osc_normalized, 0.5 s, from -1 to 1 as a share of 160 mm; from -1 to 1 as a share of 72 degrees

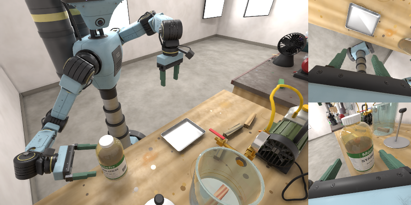R 130 -492 112, 90 36 -26, 38 -93 0, 110. L 400 -180 294, 0 0 -100, -64 -77 0, 72. Camera 422 -802 636, -12 79 -60, 99 13 -4

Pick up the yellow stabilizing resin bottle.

[0.350, 0.141, -0.187, 0.000, 0.000, 0.000, -1.00, 0.000, 0.000, 0.000, 0.000, 0.000, 0.000, -0.31]
